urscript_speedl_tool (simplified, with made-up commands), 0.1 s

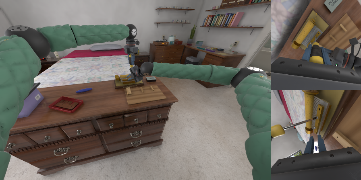R -52 348 658, -61 58 54, 43 82 -38, 14. L -32 245 718, 0 100 0, 64 0 -77, 29. Base. Head -6 35. Camera 461, 0 58 81, 100 0 0

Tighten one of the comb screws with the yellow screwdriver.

right: speedl(in_tool([0.000, 0.000, 0.000, 0.00, 0.00, 0.00]), a=5)
right: rq_move(222)
left: speedl(in_tool([0.006, 0.010, 0.001, 0.01, -0.03, -2.00]), a=5)
left: rq_move(255)
set_base([0.000, 0.000, 0.00])
set_head([0.00, 0.00])
